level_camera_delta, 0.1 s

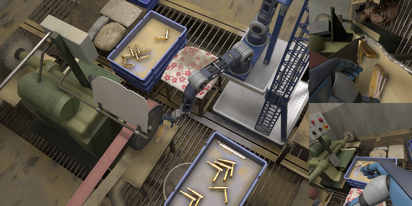R 149 1606 1553, -37 45 -81, -81 28 52, 81, tips 13 -10 103, 18 89 104, 3 90 105, -11 90 102. L -181 2196 924, -28 84 -46, 88 4 -47, 64, tips 13 -1 104, 18 -77 106, 3 -77 105, -10 -78 102. Camera 2620, -11 89 45, 99 12 0

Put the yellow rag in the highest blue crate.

R500500500500500500500 L475528491500497500499t500500500i500500500m500499500r500500500
